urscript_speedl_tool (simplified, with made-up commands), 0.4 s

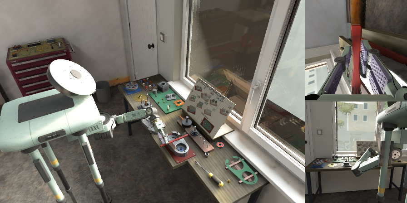R 41 1115 1011, 38 48 -79, -21 88 43, 20. Base. Camera 1209, -3 60 80, 100 4 0

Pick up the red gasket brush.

speedl(in_tool([0.008, 0.049, 0.027, 0.42, -0.01, 0.00]), a=5)
rq_move(255)
set_base([0.000, 0.000, 0.000])
